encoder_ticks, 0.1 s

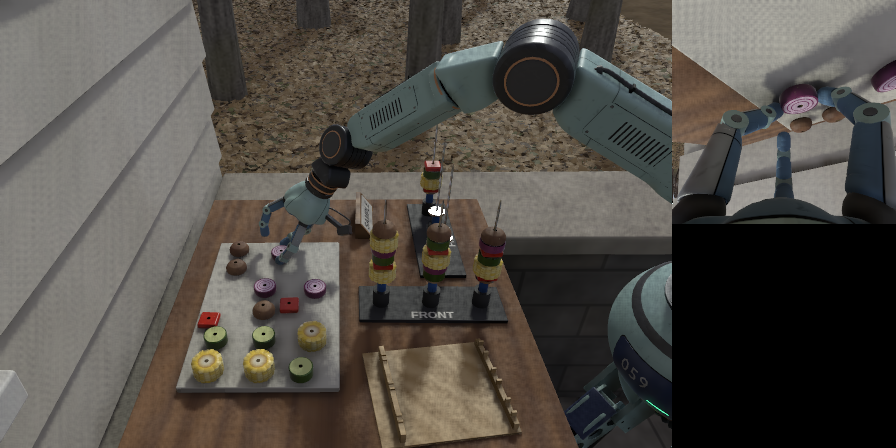R joints 47 49 74 44 27 -95, 512 -505 32, 49 -21 -85, 86 29 42, 47, tips 0 -9 147, 41 24 147, -33 19 147. Torso joints 211. Base. Camera 724 314 656, -31 -76 -57, -92 38 -1
2583,2601,2886,2552,2352,973,47,0,-9,147,41,24,147,-33,19,147,211,0,0,2048

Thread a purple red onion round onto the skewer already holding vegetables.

2583,2601,2886,2552,2352,972,43,0,-8,146,37,22,147,-33,19,147,211,0,0,2048
